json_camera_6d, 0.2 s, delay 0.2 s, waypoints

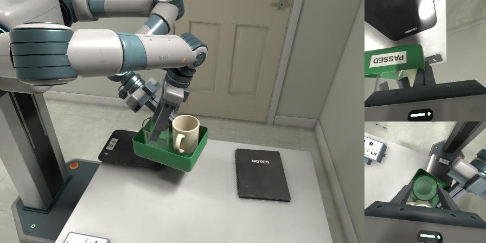R -80 17 859, -38 74 55, -1 -60 80, 78. L -22 10 948, 71 69 12, 41 -55 73, 2. Camera 700, 0 -80 -60
{"right": {"position": [-0.080, 0.017, 0.859], "rotation": [-0.924, -0.301, -0.237, -0.010, -0.598, 0.801], "gripper": 0.078}, "left": {"position": [-0.022, 0.010, 0.948], "rotation": [-0.570, 0.467, 0.676, 0.409, -0.552, 0.726], "gripper": 0.002}}

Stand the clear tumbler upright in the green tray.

{"right": {"position": [-0.081, 0.018, 0.860], "rotation": [-0.926, -0.298, -0.234, -0.011, -0.596, 0.803], "gripper": 0.096}, "left": {"position": [-0.022, 0.008, 0.947], "rotation": [-0.571, 0.482, 0.665, 0.399, -0.544, 0.738], "gripper": 0.000}}
